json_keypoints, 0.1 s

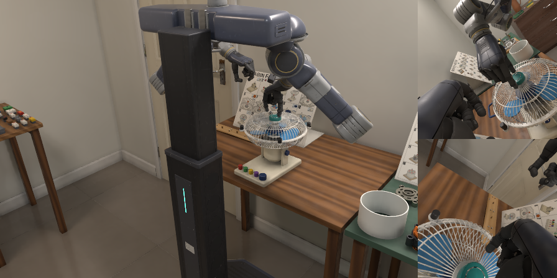R 306 -15 244, 0 -1 -100, 22 98 -1, 36, tips 16 12 125, 15 81 125, 6 44 74, -10 41 65, -22 39 59. L 361 164 315, 1 -29 -96, -4 96 -29, 17, tips 17 -24 107, 17 -70 108, 7 -43 74, -10 -40 66, -21 -39 59. Base. Camera -843 -822 811, 63 64 -44, 69 -72 -6
{"right": {"points": [306.4, -14.6, 363.6, 299.9, -42.6, 243.9, 312.1, 11.6, 243.4], "thumb": [15.6, 11.9, 124.6], "index": [15.2, 81.2, 125.4], "middle": [6.2, 43.9, 73.8], "ring": [-9.8, 41.2, 64.8], "little": [-21.6, 39.3, 59.3]}, "left": {"points": [359.9, 198.9, 430.3, 360.4, 181.8, 310.1, 361.7, 146.1, 320.9], "thumb": [17.1, -24.2, 106.6], "index": [16.9, -69.8, 107.6], "middle": [6.7, -43.3, 73.7], "ring": [-9.8, -40.1, 65.9], "little": [-21.5, -39.4, 59.2]}, "base": [0.0, 0.0, 0.000]}

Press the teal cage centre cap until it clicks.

{"right": {"points": [309.7, -0.2, 363.5, 303.2, -28.1, 243.7, 315.5, 26.1, 243.3], "thumb": [14.7, 11.9, 124.5], "index": [15.2, 80.6, 125.4], "middle": [6.3, 44.0, 73.4], "ring": [-9.8, 41.0, 65.3], "little": [-21.2, 39.3, 59.3]}, "left": {"points": [360.1, 199.0, 430.3, 360.5, 182.1, 310.0, 361.8, 146.1, 320.9], "thumb": [17.1, -23.3, 106.7], "index": [16.8, -69.9, 107.7], "middle": [6.6, -43.2, 73.8], "ring": [-9.9, -40.1, 66.0], "little": [-20.9, -38.8, 59.3]}}
